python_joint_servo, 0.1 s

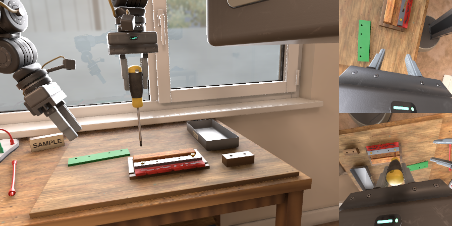R joints 106 -13 -110 76 -71 21 15, 506 74 983, 0 0 -100, 27 96 0, 33. L joints 81 34 -92 74 -72 22 19, 560 220 885, -18 -45 -88, -93 36 0, 56. Torso joints 751. Camera -40 326 1048, 82 -52 -23, -54 -84 -5
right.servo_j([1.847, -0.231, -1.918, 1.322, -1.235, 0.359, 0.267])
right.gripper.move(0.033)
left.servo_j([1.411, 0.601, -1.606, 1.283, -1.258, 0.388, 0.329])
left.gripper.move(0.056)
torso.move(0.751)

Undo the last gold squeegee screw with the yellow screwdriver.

right.servo_j([1.844, -0.224, -1.910, 1.331, -1.241, 0.351, 0.618])
right.gripper.move(0.001)
